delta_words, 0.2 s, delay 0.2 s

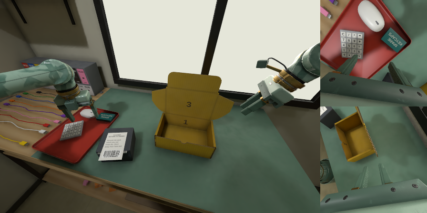R 313 278 343, -42 89 17, 43 3 90, 30. L -337 367 395, 1 100 5, 97 -2 24, 89. Base. Head 14 38. Camera 457, 0 62 79, 100 0 0

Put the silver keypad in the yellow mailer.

R right 6 up 7 away 21 tipaway 2 ccw 12 tipleft 1 L left 86 down 12 away 10 tipnear 2 ccw 7 B500500500
